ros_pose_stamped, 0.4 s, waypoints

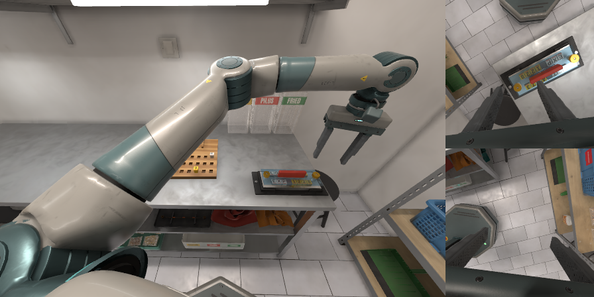R 338 -499 238, 0 0 -100, 0 -100 0, 128. L 602 -149 203, 1 0 -100, -5 100 0, 70. Base. Head 24 41. Camera 131 31 550, 69 31 -66, 41 -91 0
right_pose: {position: {x: 0.3377, y: -0.4993, z: 0.2376}, orientation: {x: -1.000, y: 0.000, z: 0.001, w: 0.001}}
right_gripper: {position: 0.1280}
left_pose: {position: {x: 0.6019, y: -0.1489, z: 0.2031}, orientation: {x: -0.024, y: 1.000, z: 0.000, w: 0.003}}
left_gripper: {position: 0.0703}
base: {forward: 0.0000, left: 0.0000, turn_left: 0.000}
head: {pan: 0.420, tilt: 0.713}

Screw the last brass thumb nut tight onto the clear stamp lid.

right_pose: {position: {x: 0.3380, y: -0.4996, z: 0.2374}, orientation: {x: -1.000, y: 0.000, z: 0.000, w: 0.001}}
left_pose: {position: {x: 0.5998, y: -0.1486, z: 0.2057}, orientation: {x: -0.023, y: 1.000, z: 0.001, w: 0.000}}
head: {pan: 0.417, tilt: 0.713}
